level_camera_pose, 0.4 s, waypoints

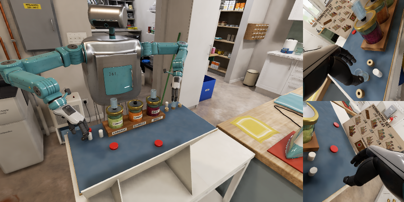R -289 455 508, 0 100 0, 90 0 -43, 46, tips 16 16 125, 21 77 126, 4 78 125. L 165 477 917, -1 100 0, 7 0 100, 48, tips 15 -15 125, 21 -78 125, 4 -79 126. Base. Camera 1480, 2 49 87, 100 -4 0
R428614377500600500590500457046t500500500i500500500m500500500 L541619479499600500507500600048t500500500i500500500m500500500 B500500500

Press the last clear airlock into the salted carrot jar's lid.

Ri500499500 L543620480499600500507500600049m500501500
